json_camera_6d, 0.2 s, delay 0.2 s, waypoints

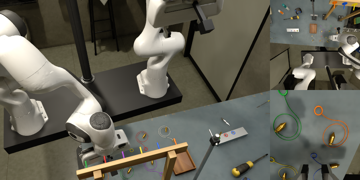R -116 287 984, 0 66 75, -92 29 -26, 25. L 132 -167 644, 0 66 75, -94 26 -23, 80. Camera 970, 0 -66 -75
{"right": {"position": [-0.116, 0.287, 0.984], "rotation": [0.391, 0.693, -0.606, -0.921, 0.291, -0.261], "gripper": 0.025}, "left": {"position": [0.132, -0.167, 0.644], "rotation": [0.345, 0.704, -0.621, -0.939, 0.259, -0.228], "gripper": 0.080}}

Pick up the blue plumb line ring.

{"right": {"position": [-0.116, 0.289, 0.986], "rotation": [0.391, 0.691, -0.608, -0.920, 0.293, -0.259], "gripper": 0.025}, "left": {"position": [0.132, -0.167, 0.644], "rotation": [0.345, 0.704, -0.621, -0.939, 0.258, -0.229], "gripper": 0.080}}
